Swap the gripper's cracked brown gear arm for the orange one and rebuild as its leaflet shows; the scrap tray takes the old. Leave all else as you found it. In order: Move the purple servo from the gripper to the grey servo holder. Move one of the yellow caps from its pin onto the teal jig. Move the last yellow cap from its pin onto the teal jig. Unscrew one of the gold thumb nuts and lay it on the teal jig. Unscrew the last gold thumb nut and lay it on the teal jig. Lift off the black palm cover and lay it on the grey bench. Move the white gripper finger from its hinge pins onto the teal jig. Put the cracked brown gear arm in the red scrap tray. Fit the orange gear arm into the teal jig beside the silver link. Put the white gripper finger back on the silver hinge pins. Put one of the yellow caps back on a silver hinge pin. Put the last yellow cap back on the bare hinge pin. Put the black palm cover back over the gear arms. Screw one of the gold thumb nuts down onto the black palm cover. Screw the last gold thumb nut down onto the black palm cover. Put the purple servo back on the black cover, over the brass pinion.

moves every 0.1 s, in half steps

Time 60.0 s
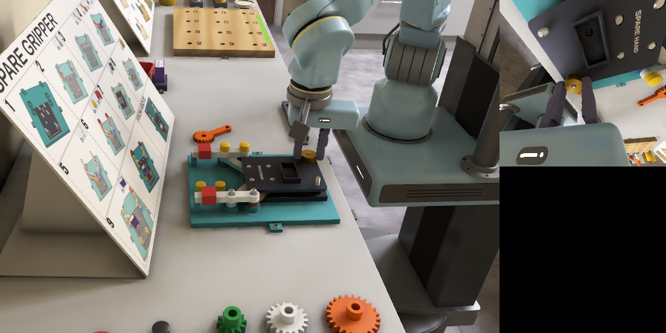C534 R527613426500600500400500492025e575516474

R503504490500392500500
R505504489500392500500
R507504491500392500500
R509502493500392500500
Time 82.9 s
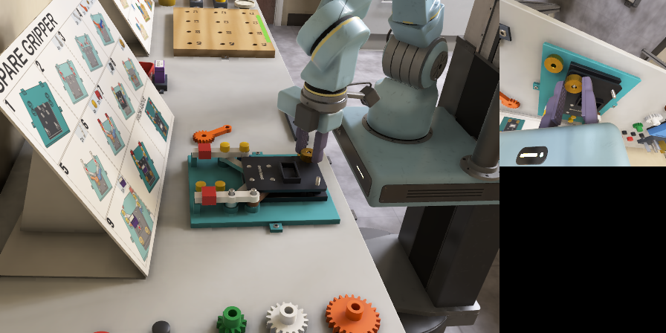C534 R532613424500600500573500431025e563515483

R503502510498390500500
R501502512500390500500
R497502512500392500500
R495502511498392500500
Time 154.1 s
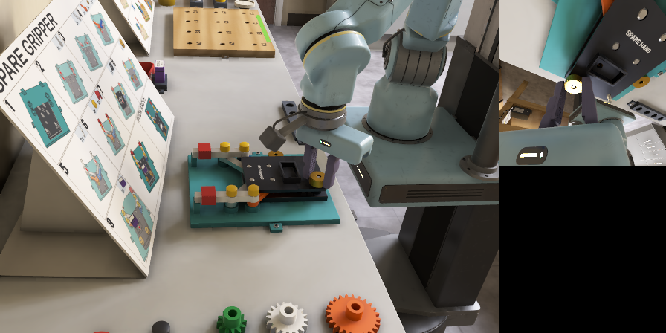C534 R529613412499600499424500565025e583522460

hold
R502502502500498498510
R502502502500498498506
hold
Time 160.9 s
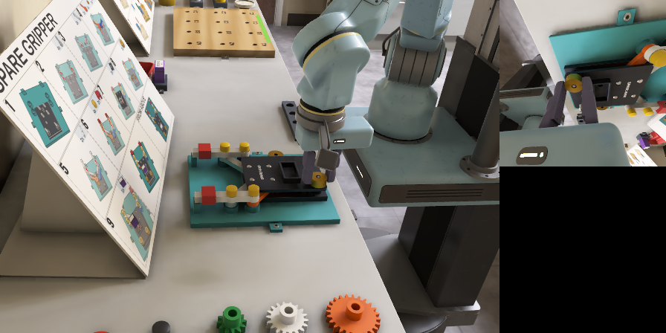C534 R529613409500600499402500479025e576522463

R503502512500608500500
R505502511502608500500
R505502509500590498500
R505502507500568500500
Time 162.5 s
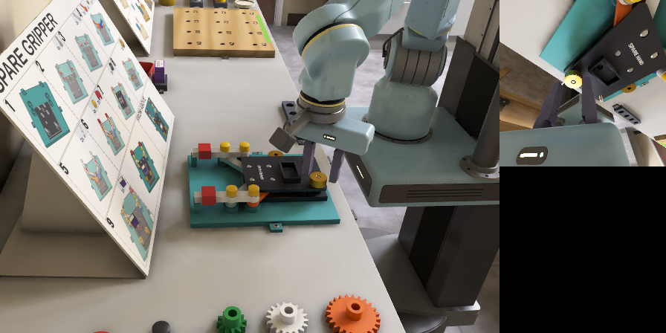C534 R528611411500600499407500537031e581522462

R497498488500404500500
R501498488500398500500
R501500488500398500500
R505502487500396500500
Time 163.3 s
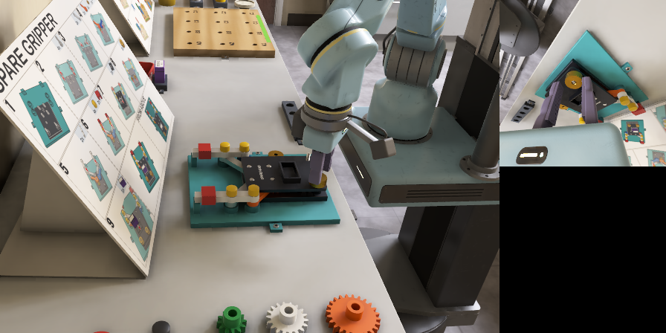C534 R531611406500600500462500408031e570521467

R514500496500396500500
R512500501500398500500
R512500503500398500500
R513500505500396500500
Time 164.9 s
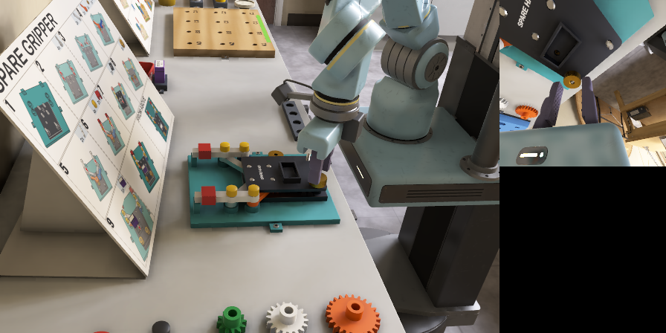C534 R533610413499600500539500592031e552520482

R486502504500400500500
R488504501500408498500
R490510499500430498500
R494516499500454500486
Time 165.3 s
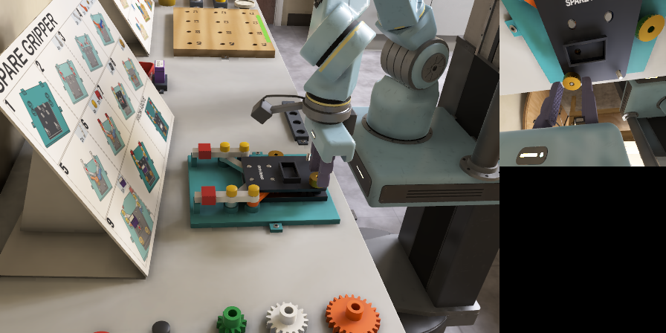C534 R531612414499600500480500598031e546523485

R498512498500478500500
R502504496
R500502502
R500502502500506500500
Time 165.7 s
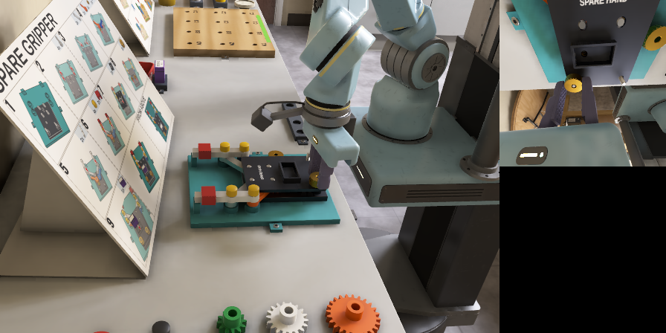C534 R531613413499600499473501596025e545524484

R502502504500528500500
R504502504500554500500
R508502503502580500500
R510502501502600500500
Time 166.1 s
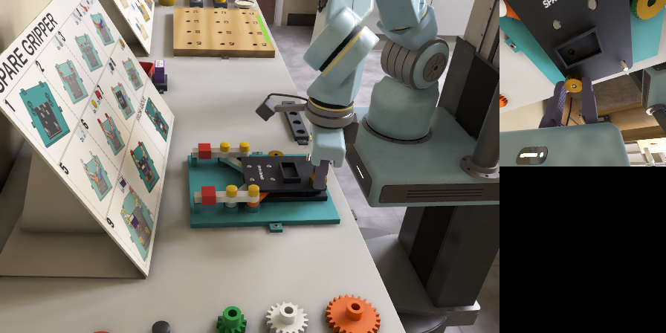C534 R532613413499600499518501598025e548523483

R510502499500608500500
R510502497500608500500
R507502495502610500500
R507502495502610500500
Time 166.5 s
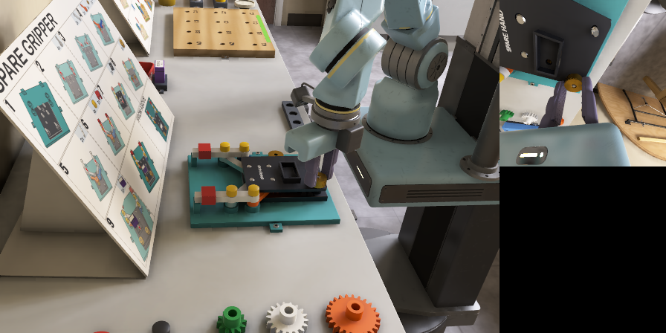C534 R534613411499600500577501563025e554521479

R505504493502610500500
R503504492502610500500
R501504492502608500500
R499504492500608500500
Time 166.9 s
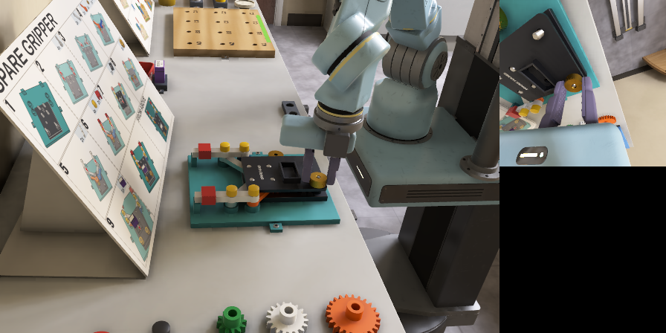C534 R535613409499600500599501489025e560520475

R497504494500610500490
R495504494502610498500
R493504495502610498500
R492504497502610498500
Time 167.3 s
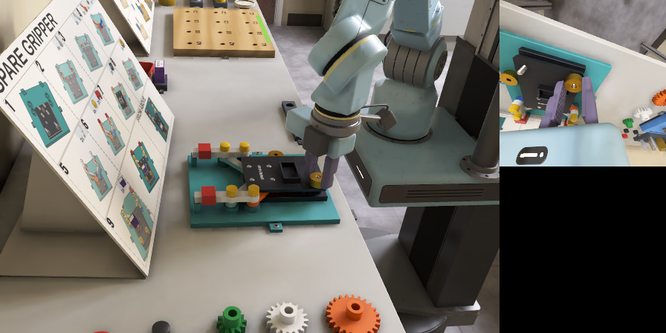C534 R533613407500600500552500415024e564521471

R492504499500612498500
R492504501500610498500
R490504503500610500500
R491504505500610498500
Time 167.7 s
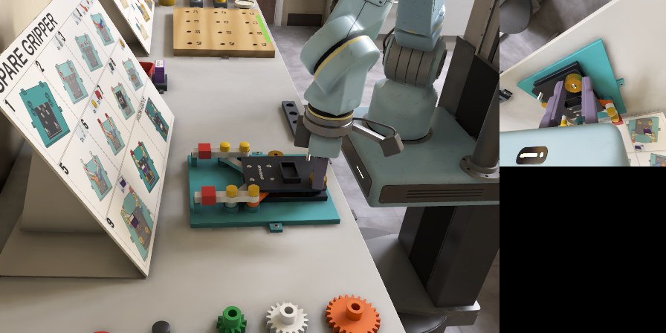C534 R531613407500600500475500403024e568521467

R493504507500610498500
R493504509500610500500
R495504511500608500500
R495504513500610500500
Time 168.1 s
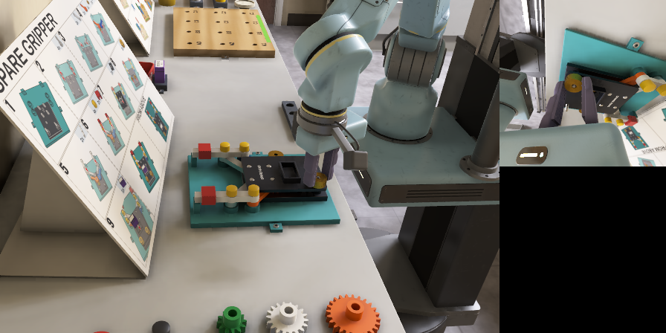C534 R529613408500600499413499451024e573522464

R497504512500610500500
R499504512500610500500
R503504512500608498500
R503504512500606498500
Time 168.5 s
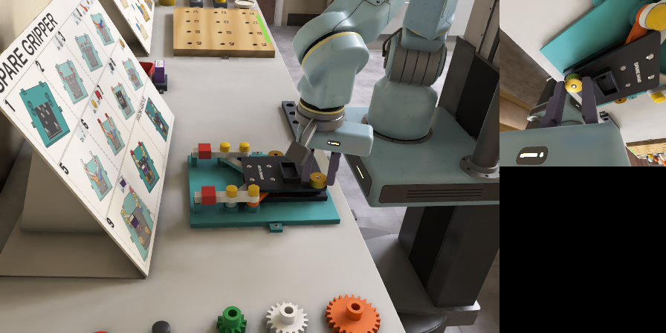C534 R529613410500600499402500520024e579522461

R505504509500588500500
R505504507500570500500
R502504504500540500500
R502504502
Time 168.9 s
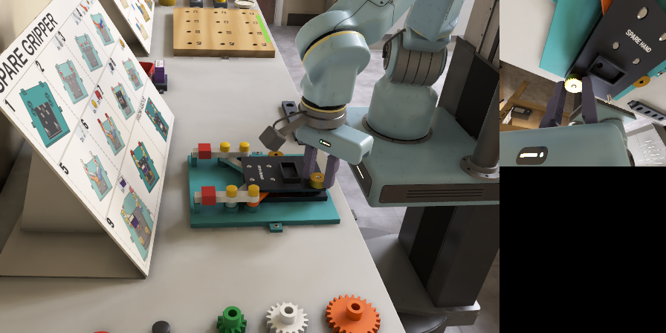C534 R529613412499600499424500565025e584523459

R500504502500504500500
hold
R500504500500502500510
R500504500500500500506
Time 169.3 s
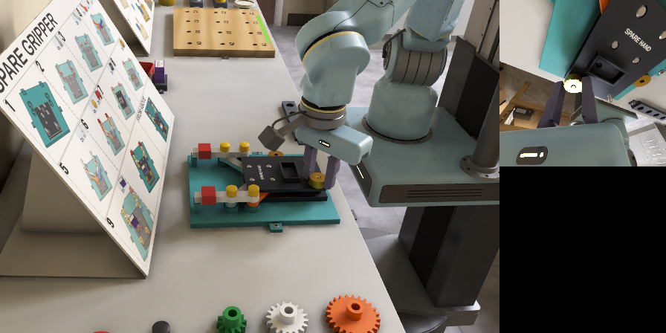C534 R529613412499600499424500565027e584523459

R502502500
hold
R500498500500498500500
R498490498500486500500
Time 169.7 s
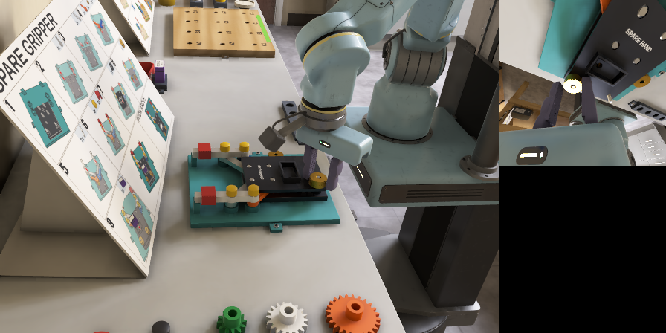C534 R529613412499600499423500564031e584523459

R496484498500468500500
R494486497500440500500
R495494491500418500500
R497498488500406500500
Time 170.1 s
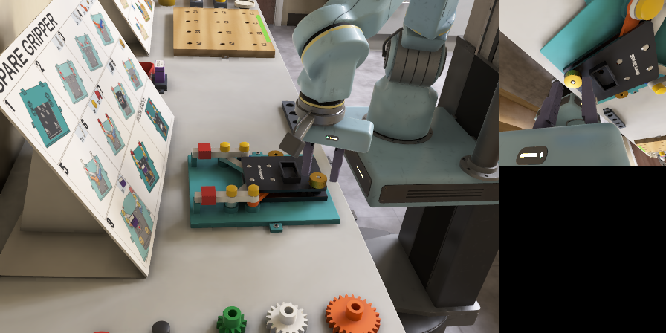C534 R528611410499600499402500520031e580522462

R499500488500400500500
R501500488500396500500
R505500487502396500500
R507500489502396500500
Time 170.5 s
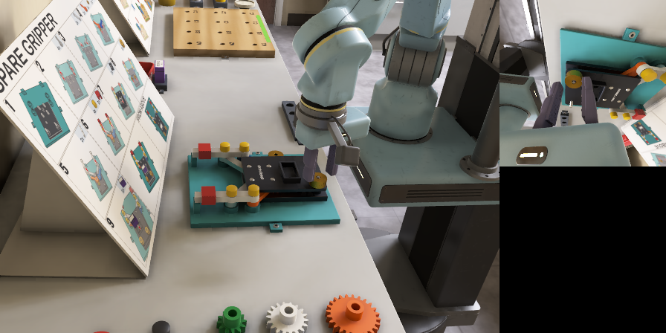C534 R529611408500600500417500445031e574521464

R509500489500396500500
R511500491500396500500
R513500494500396500500
R512500497500396500500
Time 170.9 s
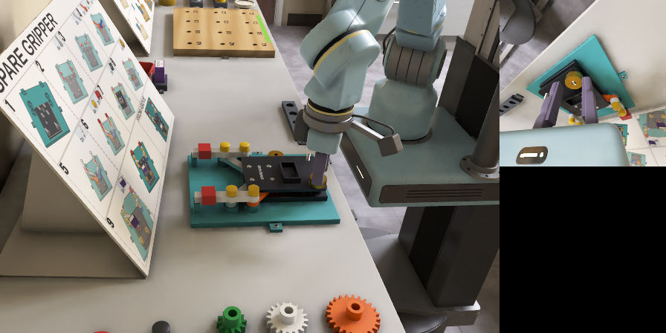C534 R531611406500600500480500402031e570521467

R512500501500396500500
R514500502500396500500
R513500505500396500500
R511500507500396500500
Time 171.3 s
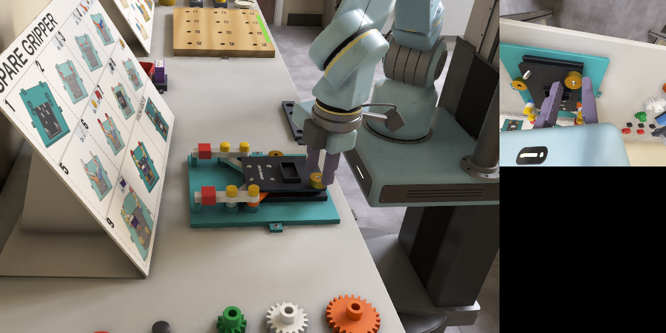C534 R534611407500600500555500417031e566520470

R509500509500394500500
R507500511500396500500
R505500511500398500500
R504500514500396500500
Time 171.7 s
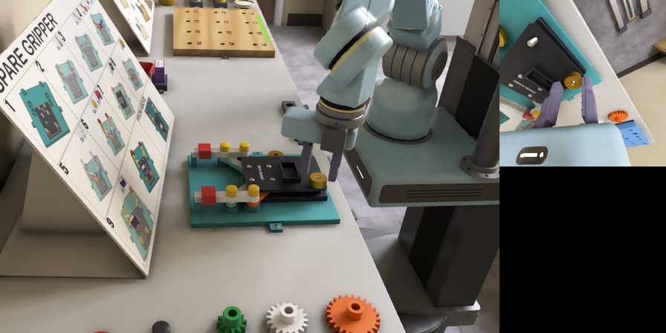C534 R535611409500600500598500480031e562520475

R502500514500396500500
R498500514500396500500
R495500513500396500500
R493500511500394500500
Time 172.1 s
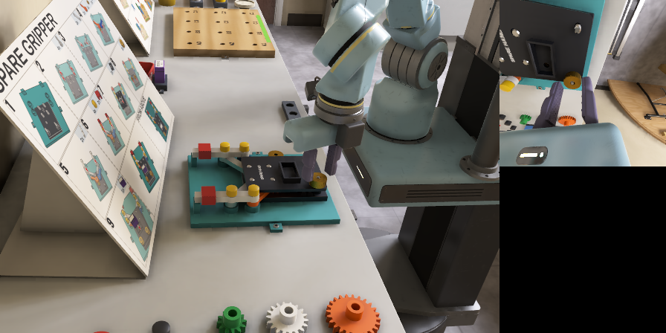C534 R535611412499600500584501555031e557520479

R491500509500396500500
R487500510500396500500
R487500508500396500500
R488502503500400500500
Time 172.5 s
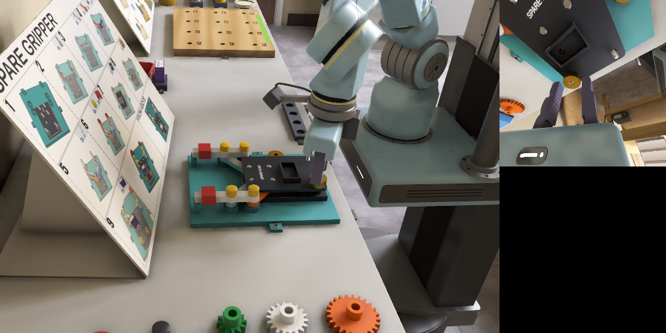C534 R533611414499600500530501595031e551521483

R488504499500408500500
R490510499500430500500
R494516499500454500486
R498514498500478498500
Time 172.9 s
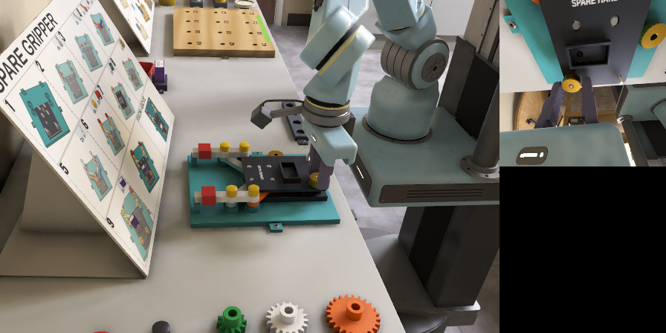C534 R531613413499600499474500597028e545524484

R500506496
R500502500
R500502502502506500500
R502502504502528500500
